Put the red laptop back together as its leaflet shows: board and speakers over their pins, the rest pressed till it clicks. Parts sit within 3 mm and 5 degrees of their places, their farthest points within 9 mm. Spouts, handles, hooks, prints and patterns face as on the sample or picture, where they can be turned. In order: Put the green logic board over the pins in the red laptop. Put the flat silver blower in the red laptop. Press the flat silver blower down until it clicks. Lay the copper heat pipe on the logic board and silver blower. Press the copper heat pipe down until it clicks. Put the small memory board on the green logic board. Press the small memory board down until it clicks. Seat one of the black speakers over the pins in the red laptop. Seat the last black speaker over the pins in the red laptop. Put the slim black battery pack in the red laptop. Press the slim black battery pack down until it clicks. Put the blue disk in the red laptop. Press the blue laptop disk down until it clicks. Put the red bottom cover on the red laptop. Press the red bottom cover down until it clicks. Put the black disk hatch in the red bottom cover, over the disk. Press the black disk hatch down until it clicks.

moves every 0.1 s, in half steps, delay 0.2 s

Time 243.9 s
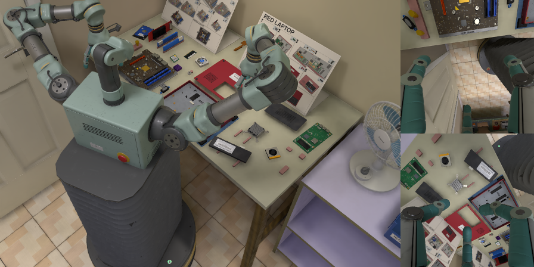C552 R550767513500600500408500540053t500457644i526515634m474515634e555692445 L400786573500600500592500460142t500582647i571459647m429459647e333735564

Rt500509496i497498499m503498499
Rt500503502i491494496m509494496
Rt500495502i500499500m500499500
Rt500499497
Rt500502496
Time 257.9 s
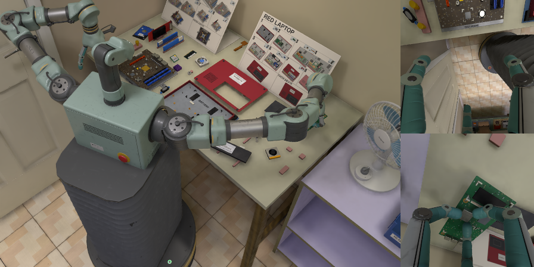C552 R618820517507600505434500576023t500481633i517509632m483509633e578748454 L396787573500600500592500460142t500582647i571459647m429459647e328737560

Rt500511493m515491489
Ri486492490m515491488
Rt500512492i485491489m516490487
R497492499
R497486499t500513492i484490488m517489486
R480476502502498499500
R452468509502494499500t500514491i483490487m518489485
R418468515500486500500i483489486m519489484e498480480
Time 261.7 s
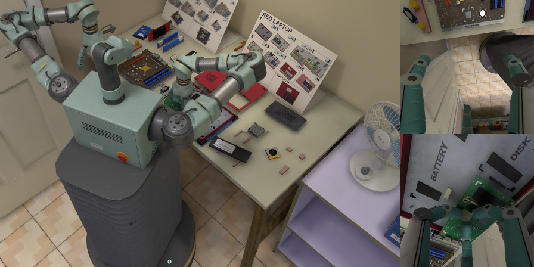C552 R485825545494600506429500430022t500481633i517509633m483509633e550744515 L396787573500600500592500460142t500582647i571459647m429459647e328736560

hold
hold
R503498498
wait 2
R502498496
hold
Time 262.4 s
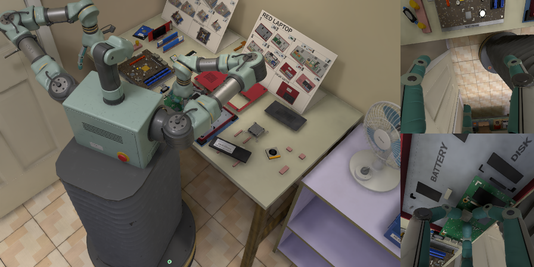C552 R485825545494600506429500430022t500481633i517509633m483509633e550744515 L396787573500600500592500460142t500582647i571459647m429459647e328736560

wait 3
Rm518487484
hold
hold
R501500497
R502502499
R503508498499500498500
R503512498
R502516496501498497500
R501518497
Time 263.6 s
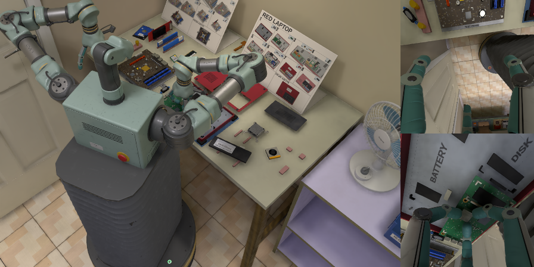C552 R486826545494600506429500430022t500481633i517509633m483509633e550744515 L396787573500600500592500460142t500582647i571459647m429459647e328736560

R501514497
R501508497
hold
hold
hold
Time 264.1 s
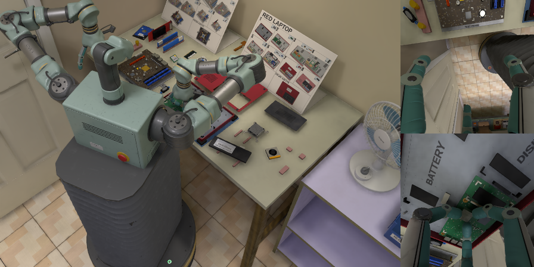C552 R486829545495600506430501429022t500481633i517509633m483509633e550747516 L396787573500600500592500460142t500582647i571459647m429459647e328736560

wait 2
R501498497t500508495i490495494m510492493
Rt500500499i499500500m501500500
Rt500498500i501501500m499501500
Rt500497500i503502500m497502500
Rt500496500i504502500m496502500
Rt500493500i506504500m494504500
Rt500495500
hold
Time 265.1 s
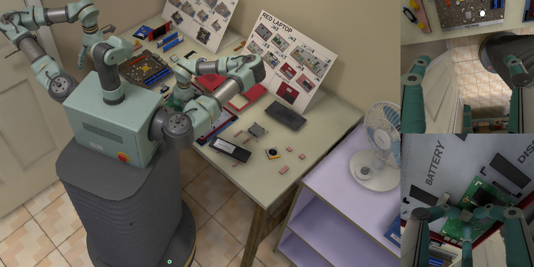C552 R486829544495600506430501429028t500478633i519510633m481510633e550747516 L396787573500600500592500460142t500582647i571459647m429459647e328736560

Rm499501500
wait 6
R501494497
R501490497
R501484497
R501482497
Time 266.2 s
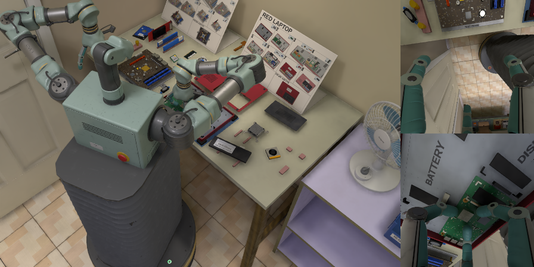C552 R486829544495600506430501429038t500473633i523513633m476513633e550747516 L396787573500600500592500460142t500582647i571459647m429459647e328736560

R502484499
hold
R501494497
R501496497
hold
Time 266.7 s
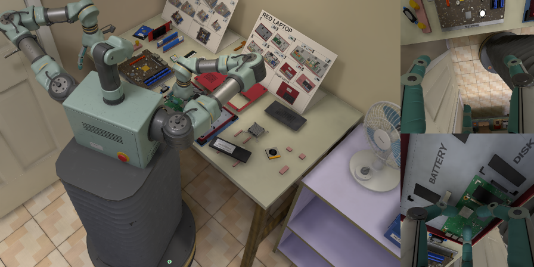C552 R486827545495600506430501429038t500473633i523513633m476513633e550745515 L396787573500600500592500460142t500582647i571459647m429459647e328736560

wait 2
R501494497
R501486497
R501468497
R501450497
R501436497
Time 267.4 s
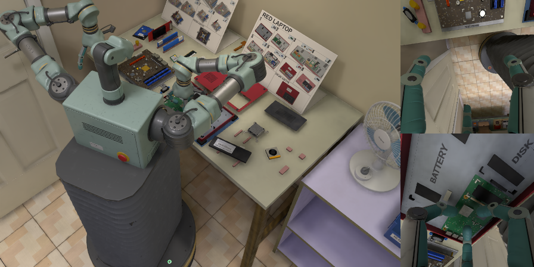C552 R486826544495600506430501429038t500473633i523513633m476513633e550744515 L396787573500600500592500460142t500582647i571459647m429459647e328736560

R501434497
R501448497
R501466497
R501482497
hold
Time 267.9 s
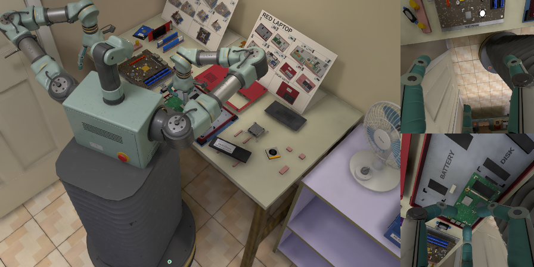C552 R486814544495600506429501429038t500473633i524513633m476513633e550737513 L396787573500600500592500460142t500582647i571459647m429459647e328736560

hold
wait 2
Rt500494505i506503505m494503505
Rt500481512i520512514m480512514
Rt500462515i532519515m468519515
Rt500455508i536521508m464521508
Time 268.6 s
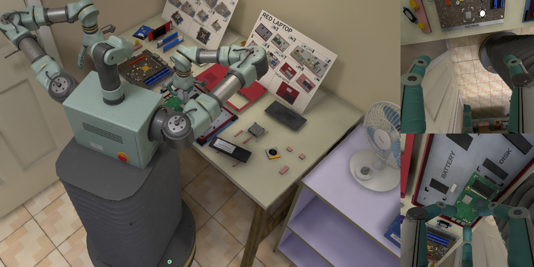C552 R486813544495600506430501429046t500469636i527515636m473515636e550736513 L396787573500600500592500460142t500582647i571459647m429459647e328736560

Rt500467501
Rt500482498i517510498m483510498
hold
hold
R505498497t500505500i496498500m503498500e501496497
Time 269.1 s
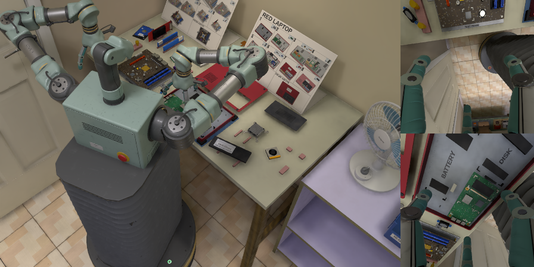C552 R486813544495600506430501429142t500419647i569540647m431540647e551736513 L396787573500600500592500460142t500582647i571459647m429459647e328736560

R513498491500496500500t500513500i490494500m510494500e503490491
R531500478499490498500i490494500e522494475
R552500466499484498500t500509499i491495499m508495499e538494457
R578502448499476498500t500506499i491495499m508495499
R599504436499470498500t500505500i491495500m509495500
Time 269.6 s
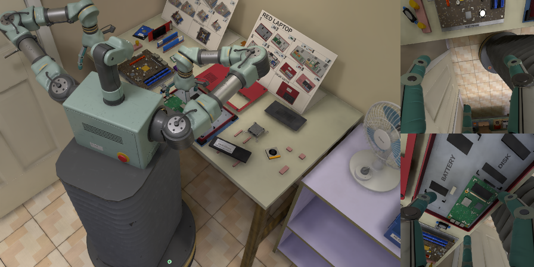C552 R488813543495600506432501427125t500430647i561535647m439535647e551735512 L396787573500600500592500460142t500582647i571459647m429459647e328737560

R612504427499464498500t500505500i490494500m510494500
R620504424499462498500t500507500i489494500m510494500
R622504423498462497500t500508500i490494500m510494500
R622504423498462497500t500508500i490494500m510494500
R621504421498460497500t500508500i490494500m510494500e546502359
